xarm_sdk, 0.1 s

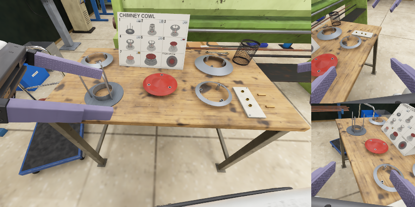R 332 -409 280, 47 69 -54, 82 -58 -2, 128. L 348 79 298, 21 -83 -52, -95 -29 8, 128. Base. Camera 147 -10 475, 64 -8 -76, -13 -99 0
right.set_servo_cartesian([332.3, -409.2, 280.2, -177.7, -57.0, 53.0])
right.set_gripper_position(850)
left.set_servo_cartesian([348.0, 79.3, 297.5, 171.4, -58.1, -66.0])
left.set_gripper_position(850)
base.move(0.0, 0.0, 0.0)

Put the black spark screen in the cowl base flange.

right.set_servo_cartesian([335.1, -410.6, 277.2, -177.7, -57.0, 52.5])
